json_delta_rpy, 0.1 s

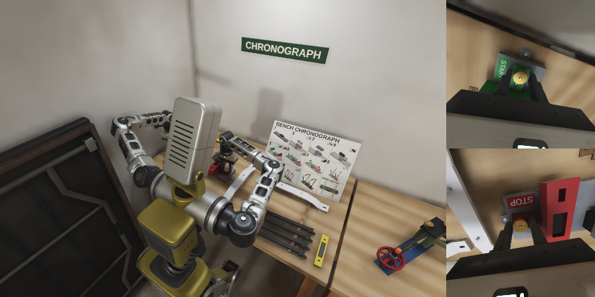R 430 81 47, 0 0 -100, -5 100 0, 35. L 431 479 47, 0 0 -100, 99 11 0, 35. Base. Camera -330 -404 886, 66 44 -61, 55 -84 -1

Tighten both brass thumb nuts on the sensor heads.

{"right": {"rotation": {"roll": 0.0, "pitch": 0.0, "yaw": 11.6}}, "left": {"rotation": {"roll": 0.0, "pitch": 0.0, "yaw": 12.4}}}
